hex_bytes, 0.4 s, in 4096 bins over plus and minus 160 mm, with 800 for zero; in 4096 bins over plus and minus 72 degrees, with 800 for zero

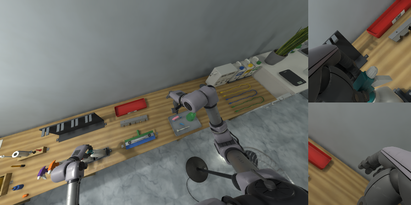R 114 565 299, 0 100 0, -35 0 94, 96, tips 15 -12 123, 26 105 124, 5 106 125, -16 106 122, -40 102 103. L -462 824 45, 0 100 -1, 14 -1 -99, 10, tips 15 -34 124, 21 -59 125, 5 -58 125, -12 -41 57, -27 -39 53. Base. Camera 1040, 0 88 48, 100 0 0

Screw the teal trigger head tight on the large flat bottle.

80080080080080080000080080080080080080080080080080080080080080080080283F8087FB7F2D7BFFF8008008008008008008008008007FE7F07F27FE7F67F2800800800
